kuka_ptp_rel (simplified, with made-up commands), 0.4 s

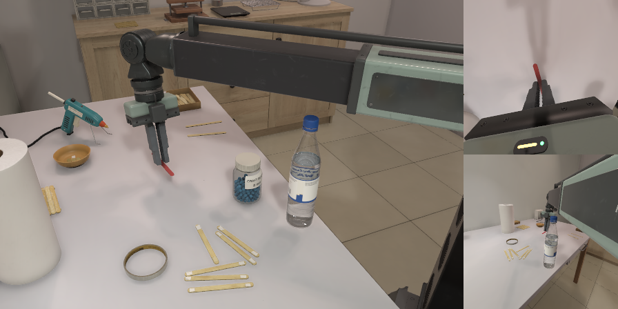R joints 83 321 6 -99 34, 178 -792 55, 9 17 -98, -90 45 0, 8. Torso joints 556. Camera 749 -249 548, -72 -44 -53, -52 85 0

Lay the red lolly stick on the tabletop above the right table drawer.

PTP_REL {A1 2.31, A2 0.5, A3 1.22, A4 -0.02, A5 6.70}
GRIP(0.0)
